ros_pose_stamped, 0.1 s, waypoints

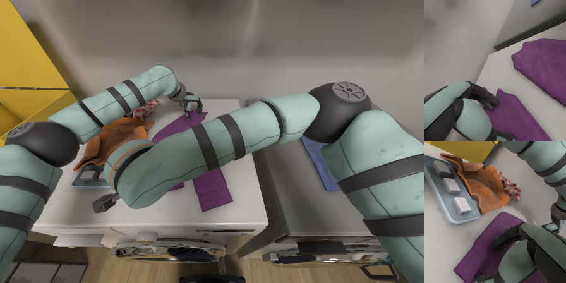R 430 137 116, 1 0 -100, 95 32 1, 50, tips 12 8 104, 18 70 105, 4 71 105. L 716 75 108, 0 0 -100, -79 61 0, 49, tips 13 -8 105, 18 -70 105, 4 -71 105. Base. Head 0 30. Camera 241 1 462, 68 0 -74, 0 -100 0
right_pose: {position: {x: 0.4300, y: 0.1371, z: 0.1156}, orientation: {x: 0.581, y: 0.814, z: 0.003, w: 0.001}}
right_gripper: {position: 0.0501}
right_thumb: {thumb_x: 0.0123, thumb_y: 0.0078, thumb_z: 0.1044}
right_index: {index_x: 0.0177, index_y: 0.0703, index_z: 0.1052}
right_middle: {middle_x: 0.0036, middle_y: 0.0709, middle_z: 0.1051}
left_pose: {position: {x: 0.7156, y: 0.0751, z: 0.1080}, orientation: {x: -0.440, y: 0.898, z: 0.000, w: 0.000}}
left_gripper: {position: 0.0495}
left_thumb: {thumb_x: 0.0129, thumb_y: -0.0085, thumb_z: 0.1047}
left_index: {index_x: 0.0176, index_y: -0.0701, index_z: 0.1054}
left_middle: {middle_x: 0.0037, middle_y: -0.0709, middle_z: 0.1052}
base: {forward: 0.0000, left: 0.0000, turn_left: 0.000}
head: {pan: -0.001, tilt: 0.522}

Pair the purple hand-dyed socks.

right_pose: {position: {x: 0.4298, y: 0.1368, z: 0.1129}, orientation: {x: 0.578, y: 0.816, z: 0.000, w: 0.000}}
right_gripper: {position: 0.0504}
right_thumb: {thumb_x: 0.0122, thumb_y: 0.0076, thumb_z: 0.1044}
right_index: {index_x: 0.0177, index_y: 0.0705, index_z: 0.1051}
right_middle: {middle_x: 0.0036, middle_y: 0.0705, middle_z: 0.1056}
left_pose: {position: {x: 0.7151, y: 0.0758, z: 0.1043}, orientation: {x: -0.440, y: 0.898, z: 0.000, w: 0.000}}
left_gripper: {position: 0.0498}
left_thumb: {thumb_x: 0.0131, thumb_y: -0.0081, thumb_z: 0.1047}
left_index: {index_x: 0.0176, index_y: -0.0711, index_z: 0.1054}
left_middle: {middle_x: 0.0036, middle_y: -0.0707, middle_z: 0.1052}
base: {forward: -0.0001, left: 0.0001, turn_left: 0.000}
head: {pan: -0.007, tilt: 0.521}
